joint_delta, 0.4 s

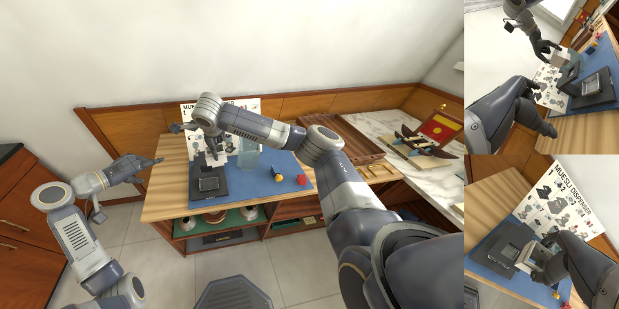R joints 13 84 -74 81 54 -97 58, 547 -29 234, -16 -12 -98, 99 0 -16, 53, tips 16 14 124, 23 82 125, 6 82 125, -10 43 56, -22 42 51. L joints 27 23 2 101 70 -90 -75, 518 211 211, 56 -33 -76, -31 77 -56, 69, tips 15 10 124, 15 -103 125, 6 -44 74, -10 -40 66, -21 -39 59. Torso joints 612. Base. Camera 114 -14 655, 69 -13 -71, -19 -98 0

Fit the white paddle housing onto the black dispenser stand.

R413503481424486520531486t501523496i499488499m500487498r500500500l501499501 L500503500502500498505499t500500501i500500500m500500500r500500500l500500500 T497 B500500500
